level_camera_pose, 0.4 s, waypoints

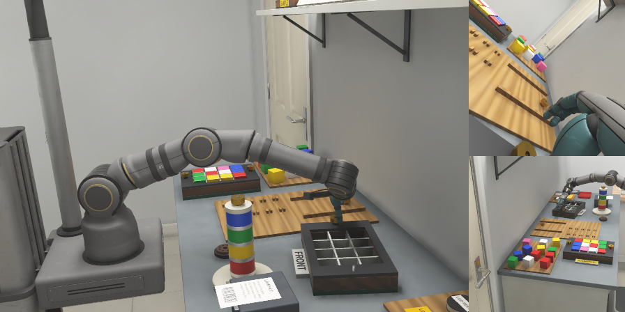R 234 505 1162, 7 95 30, 22 -31 93, 63, tips 6 1 104, 18 77 105, 3 77 105. Base. Camera 1493, -2 28 96, 100 7 0
R559626541507595530522469593063t500500500i500500500m500500500 B500500500

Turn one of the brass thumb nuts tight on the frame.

R556628537502600508523492597063t507501501
